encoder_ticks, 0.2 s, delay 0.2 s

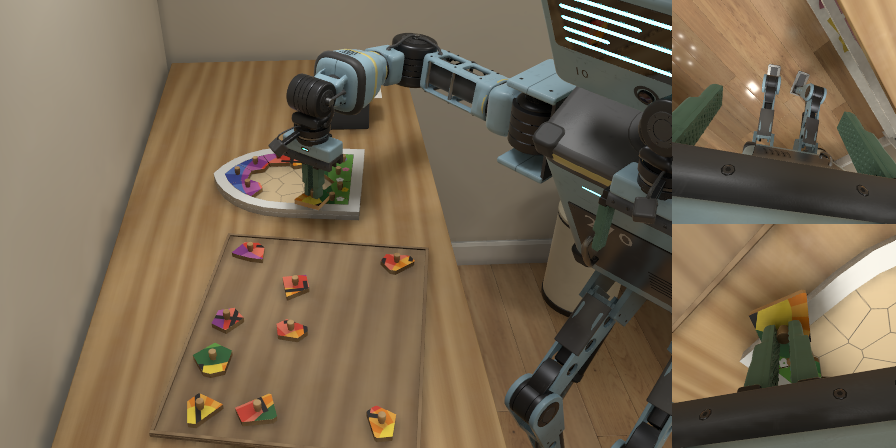R joints 121 98 -82 110 -88 96 -2, 368 -550 78, 1 0 -100, 24 -97 0, 11. L joints 139 27 -61 114 -58 115 -81, 350 107 289, 0 0 -100, 0 -100 0, 110. Torso joints 335. Base. Camera 1142 413 915, -52 -61 -60, -75 66 -1
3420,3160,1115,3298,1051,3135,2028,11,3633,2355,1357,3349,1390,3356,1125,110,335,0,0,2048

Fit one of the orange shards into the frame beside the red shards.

3467,3266,1078,3217,1036,3154,2037,7,3633,2354,1357,3348,1390,3356,1125,110,335,0,0,2048
